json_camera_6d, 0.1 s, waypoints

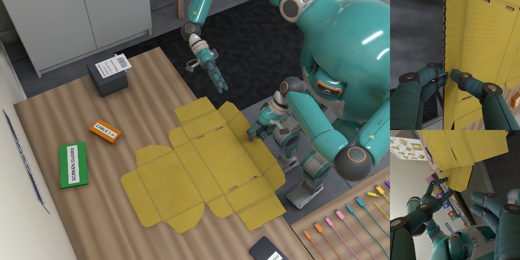R 93 -155 1436, 46 87 -15, 18 7 98, 50, tips 0 -34 145, 12 32 146, -12 33 146. L 193 29 1366, -43 66 62, -76 10 -64, 0, tips 0 1 142, 12 -13 145, -12 -13 145. Base. Camera 1199, 2 -54 -84
{"right": {"position": [0.093, -0.155, 1.436], "rotation": [-0.868, 0.480, 0.126, 0.180, 0.069, 0.981], "gripper": 0.050, "thumb": [0.000, -0.034, 0.145], "index": [0.012, 0.032, 0.146], "middle": [-0.012, 0.033, 0.146]}, "left": {"position": [0.193, 0.029, 1.366], "rotation": [0.489, 0.743, -0.456, -0.759, 0.105, -0.643], "gripper": 0.000, "thumb": [0.000, 0.001, 0.142], "index": [0.012, -0.013, 0.145], "middle": [-0.012, -0.013, 0.145]}, "base": [0.000, 0.000, 0.000]}

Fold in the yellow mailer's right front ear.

{"right": {"position": [0.118, -0.115, 1.441], "rotation": [-0.869, 0.479, 0.125, 0.175, 0.061, 0.983], "gripper": 0.050, "thumb": [0.000, -0.033, 0.145], "index": [0.012, 0.033, 0.146], "middle": [-0.012, 0.033, 0.146]}, "left": {"position": [0.193, 0.029, 1.366], "rotation": [0.489, 0.743, -0.456, -0.759, 0.105, -0.643], "gripper": 0.000, "thumb": [0.000, -0.018, 0.129], "index": [0.012, 0.005, 0.137], "middle": [-0.012, 0.004, 0.137]}, "base": [-0.001, 0.000, 0.000]}
